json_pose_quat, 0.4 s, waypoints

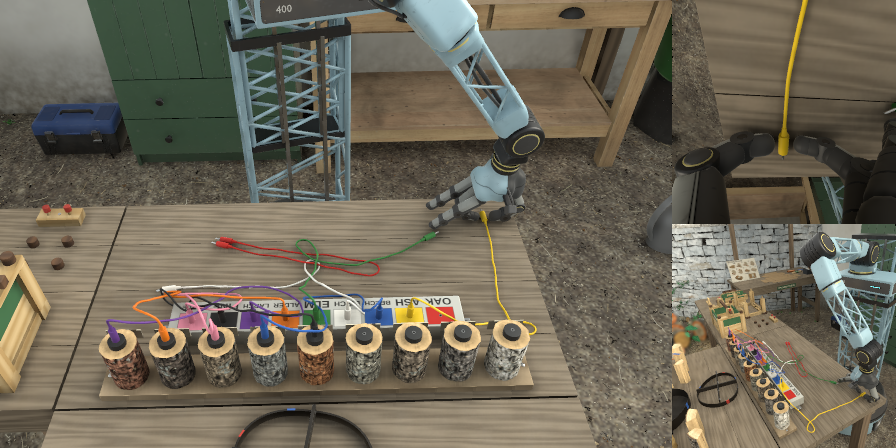R 531 318 804, -15 -3 -99, -24 -97 7, 22, tips 0 -23 156, 30 125 157, 0 22 160, -30 123 159. Camera 1418 -291 1751, -70 19 -69, 28 96 -1
{"arm": {"position": [0.531, 0.318, 0.804], "rotation": [0.026, 0.990, -0.122, -0.071], "gripper": 0.022, "thumb": [0.000, -0.023, 0.156], "index": [0.030, 0.125, 0.157], "middle": [0.000, 0.022, 0.160], "ring": [-0.030, 0.123, 0.159]}}

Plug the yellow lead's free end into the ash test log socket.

{"arm": {"position": [0.531, 0.318, 0.802], "gripper": 0.014, "thumb": [0.000, -0.020, 0.158], "index": [0.030, 0.124, 0.157], "middle": [0.000, 0.017, 0.160], "ring": [-0.030, 0.125, 0.156]}}
